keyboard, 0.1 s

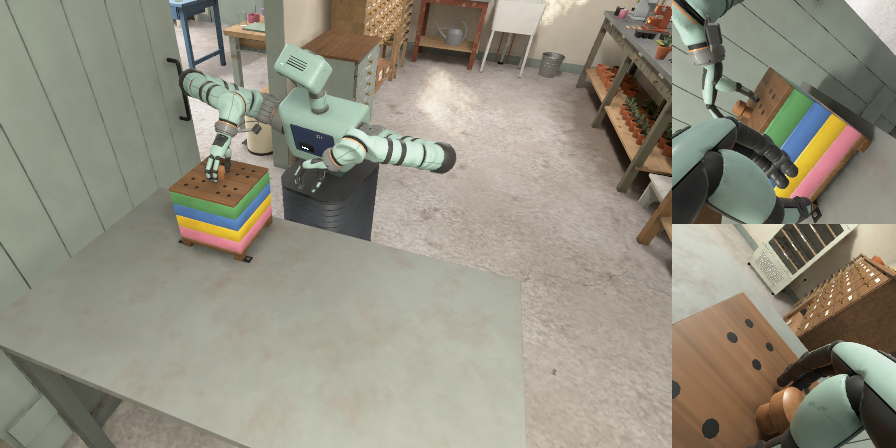R -312 629 987, -9 99 -5, -34 -8 -94, 54, tips 13 6 105, 18 73 106, 3 74 105. L -54 638 946, -21 97 -7, 92 18 -34, 19, tips 13 -24 104, 17 -55 105, 4 -54 105. Base. Camera 858, 3 63 77, 100 -4 0

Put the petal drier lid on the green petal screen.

R> r3 thumb 0 -2 0 index 0 2 0 middle 0 3 0 L> thumb 0 2 0 index 0 -3 0 middle 0 -3 0
